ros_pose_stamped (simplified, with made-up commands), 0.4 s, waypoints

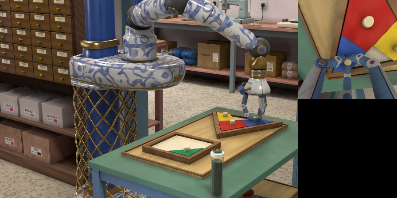R 584 20 46, 0 -1 -100, -77 64 -1, 14, tips 0 -14 147, 14 8 147, -14 8 147. Base. Camera 1363 -1556 578, -61 75 -26, 78 63 -1
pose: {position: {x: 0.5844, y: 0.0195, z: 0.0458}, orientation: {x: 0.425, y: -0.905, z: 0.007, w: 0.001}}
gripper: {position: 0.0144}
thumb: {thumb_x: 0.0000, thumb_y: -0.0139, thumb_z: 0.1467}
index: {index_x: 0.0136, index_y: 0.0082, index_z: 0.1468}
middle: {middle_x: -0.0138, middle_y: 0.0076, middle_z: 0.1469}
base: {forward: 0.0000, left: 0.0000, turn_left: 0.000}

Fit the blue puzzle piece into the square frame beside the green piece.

pose: {position: {x: 0.5847, y: 0.0196, z: 0.0516}, orientation: {x: 0.425, y: -0.905, z: 0.007, w: 0.000}}
gripper: {position: 0.0006}
thumb: {thumb_x: 0.0000, thumb_y: -0.0013, thumb_z: 0.1399}
index: {index_x: -0.0002, index_y: -0.0006, index_z: 0.1380}
middle: {middle_x: 0.0028, middle_y: -0.0011, middle_z: 0.1371}
base: {forward: -0.0001, left: 0.0001, turn_left: 0.000}
